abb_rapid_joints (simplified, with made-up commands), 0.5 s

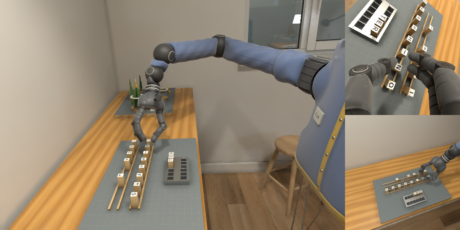R joints 105 59 -97 115 -55 23 130, 723 -168 108, 9 62 -78, 88 32 36, 22, tips 0 -23 177, 15 22 178, -15 22 178. Torso joints 490. Base. Camera 559 709 543, 7 -93 -37, -100 -5 -6
MoveAbsJ [104.5,58.9,-96.8,114.9,-54.5,23.0,129.9], v10, fine, tool0;
g_MoveTo 22.4;
Set_thumb [0.0,-23.0,176.9];
Set_index [15.2,21.8,178.2];
Set_middle [-15.2,21.9,178.3];
Set_torso [490.1];
Set_base [0.0,0.0,0.0];

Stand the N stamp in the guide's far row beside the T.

MoveAbsJ [103.3,59.3,-96.9,114.6,-53.5,22.7,129.0], v30, fine, tool0;
g_MoveTo 22.6;
Set_thumb [0.0,-22.3,176.9];
Set_index [15.2,21.9,178.5];
Set_middle [-15.2,22.0,178.0];
Set_base [-0.1,-0.1,-0.1];
